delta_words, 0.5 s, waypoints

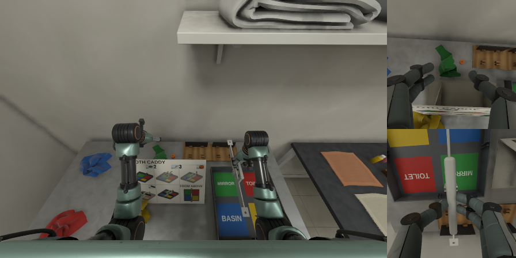R 252 655 309, 0 100 -1, -100 0 0, 9, tips 0 -13 145, 12 14 146, -12 14 146. L -222 545 392, 0 87 50, 100 0 0, 59, tips 0 39 146, 12 -38 147, -12 -38 147. Base. Head 0 49. Camera 1674, 0 76 65, 100 0 0

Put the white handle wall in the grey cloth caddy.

R right 4 up 2 near 5 tipaway 0 close 9t500527485i500478489m500477489 L right 4 up 4 near 6 tipaway 0 open 1t500500500i500500500m500500500 B396450500
